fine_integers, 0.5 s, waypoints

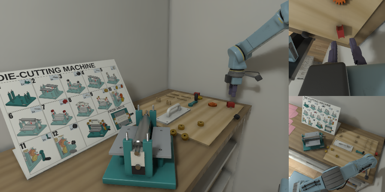R 410 -383 81, 0 0 -100, 54 -84 0, 29. Base. Camera 227 464 336, 64 -70 -32, -75 -66 -3
41045,-38328,8064,30126,8841,-19,2938,0,0,0

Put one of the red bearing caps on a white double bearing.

41170,-38488,3885,30088,8846,106,2938,3,16,0
